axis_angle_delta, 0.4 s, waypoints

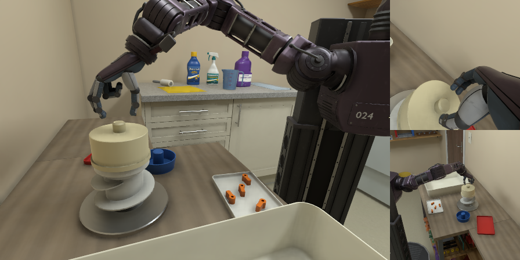R 314 -584 1030, 0 0 -100, 51 -86 0, 44, tips 13 11 104, 20 68 105, 6 68 105, -8 34 55, -17 33 50. Base. Camera 680 -360 1139, -93 -16 -34, -18 98 4

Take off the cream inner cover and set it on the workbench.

position: 0.0 0.0 -2.8; rotation: 0.78 0.60 0.16 0.1; gripper: 3.8; thumb: 0.0 0.2 0.0; index: 0.0 -0.3 0.0; middle: 0.0 -0.3 0.0; ring: 0.0 0.0 0.0; little: 0.0 0.0 0.1
base: 0.0 0.0 0.0
